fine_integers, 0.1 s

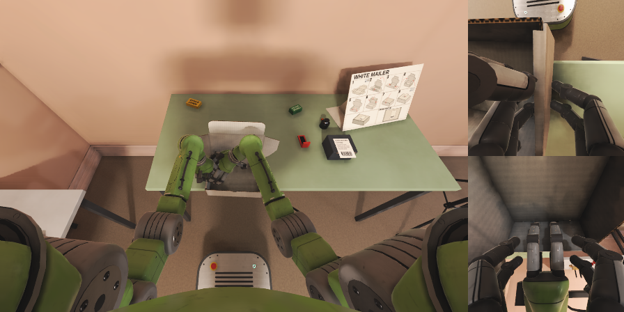R 491 94 89, 3 61 -79, -100 4 0, 82, tips 18 -49 147, 18 49 147, -18 49 146, -18 -49 147. L 493 115 25, -1 -17 -99, 4 98 -17, 8, tips 19 15 146, 18 -8 145, -18 -9 145, -18 14 145. Base. Head 0 57. Camera 103 0 817, 54 0 -84, 0 -100 0
49135,9380,8942,-17963,18759,6172,8166,1840,-4883,14706,1842,4883,14658,-1842,4868,14647,-1842,-4900,14682,49340,11463,2520,-643,-31260,2692,760,1858,1529,14552,1842,-832,14512,-1842,-878,14481,-1842,1426,14511,0,0,0,-4,9992

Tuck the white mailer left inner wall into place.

49136,9510,8072,-17871,18840,6149,8189,1841,-4849,14698,1842,4947,14602,-1842,4910,14666,-1842,-4889,14690,49349,11442,2468,-658,-31257,2698,478,1858,1455,14531,1842,-614,14461,-1842,-696,14396,-1842,1169,14469,1,-8,1,-5,9988
